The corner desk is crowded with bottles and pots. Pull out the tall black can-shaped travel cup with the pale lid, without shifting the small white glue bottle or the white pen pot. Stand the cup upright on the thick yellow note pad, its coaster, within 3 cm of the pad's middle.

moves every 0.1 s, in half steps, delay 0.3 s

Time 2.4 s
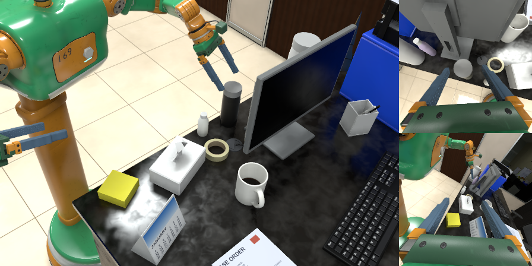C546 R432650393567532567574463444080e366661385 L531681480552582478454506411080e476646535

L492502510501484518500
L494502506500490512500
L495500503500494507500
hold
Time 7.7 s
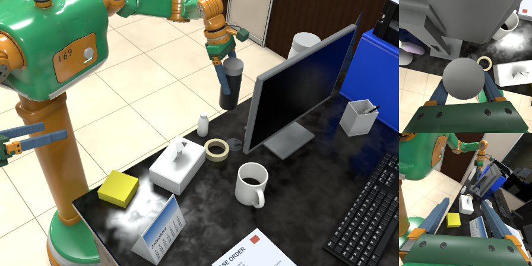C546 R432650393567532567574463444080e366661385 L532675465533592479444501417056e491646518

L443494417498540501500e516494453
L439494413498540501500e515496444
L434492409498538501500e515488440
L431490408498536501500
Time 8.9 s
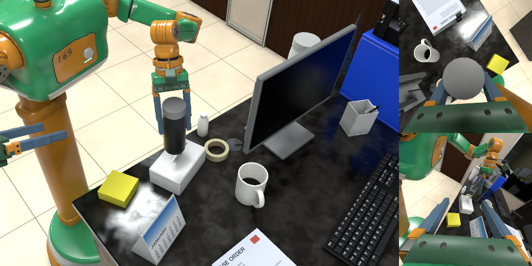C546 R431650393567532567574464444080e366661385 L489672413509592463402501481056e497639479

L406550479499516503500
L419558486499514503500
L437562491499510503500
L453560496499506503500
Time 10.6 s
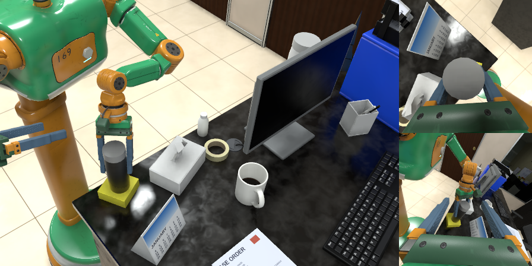C546 R431650393567532567574463444080e366661385 L457699404500592461400500501056e486654468

hold
hold
L499490505
L501480509
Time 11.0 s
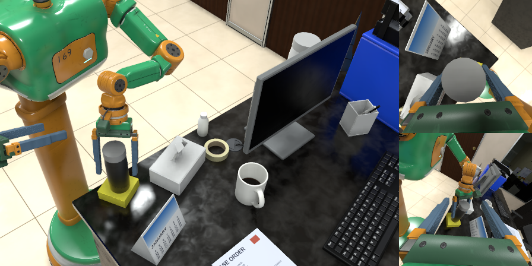C546 R432650392567532567574464444080e366661385 L457700404500592461400500501080e486654469

L500466512
L500454516
L500442519
L500432523
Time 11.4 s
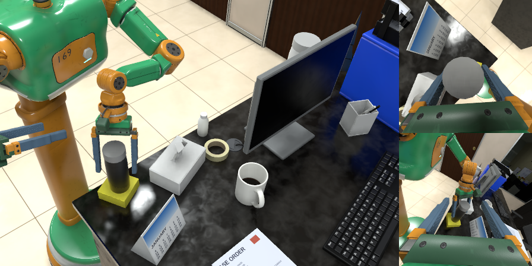C546 R431650393567532567574463444080e366661385 L457697405500592461400500501080e487653468

L499422526
L499418526e521432492
L498424524e524416497
L499436522e517420501
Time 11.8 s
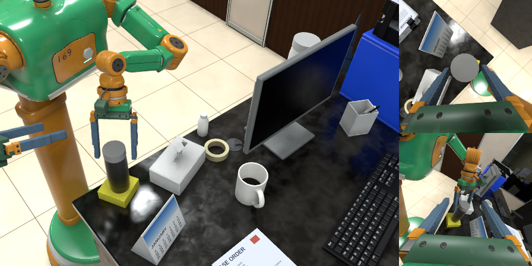C546 R431650393567532568574463444080e366661385 L457684409500592460400500501080e489647467

L499454517501498502500e509446504
L500470512e504472502
L500486507
hold
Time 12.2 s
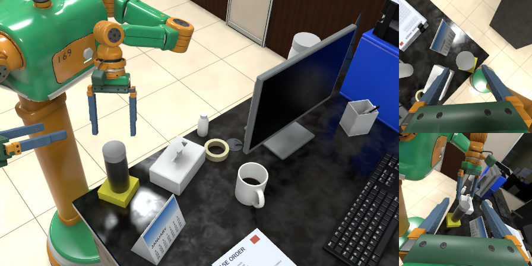C546 R431650393567532568574463444080e366661385 L457669413500592460400501501080e493632468

hold
hold
hold
hold
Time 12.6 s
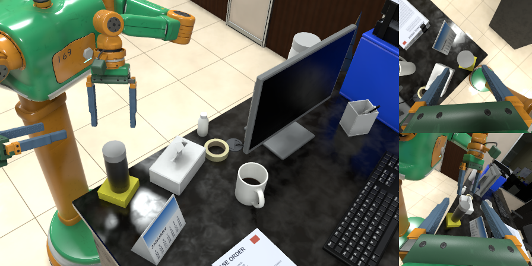C546 R431650393567532567574463444080e366661385 L457667414500592461400500501080e493630468

hold
L500500504
hold
hold
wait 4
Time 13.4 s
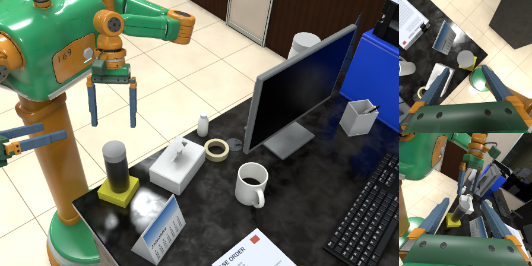C546 R431650393567532567574463444080e366661385 L457667414500592461400500501080e493630468

hold
hold
hold
hold
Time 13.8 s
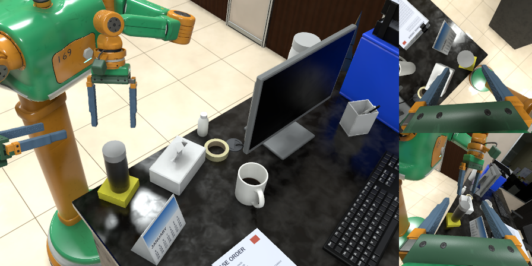C546 R431650393567532567574463444080e366661385 L457667414500592461400500501080e493630468

hold
hold
hold
hold
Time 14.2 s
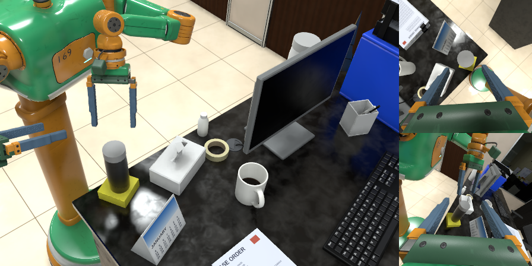C546 R431650393567532567574463444080e366661385 L457667414500592461400500501080e493630468

done
